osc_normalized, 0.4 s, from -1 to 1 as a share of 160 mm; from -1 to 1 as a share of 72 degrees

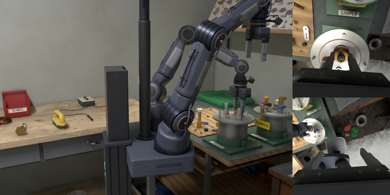R 413 -162 495, 0 0 -100, 0 -100 0, 110. L 485 83 191, 0 0 -100, 30 -95 0, 38. Base. Camera -293 -1360 655, 19 95 -25, 98 -20 -1

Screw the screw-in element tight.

[-0.001, 0.002, 0.001, 0.000, 0.000, 0.000, -1.00, 0.000, 0.001, -0.002, 0.000, 0.000, -0.666, 0.49, 0.000, 0.000, 0.000]
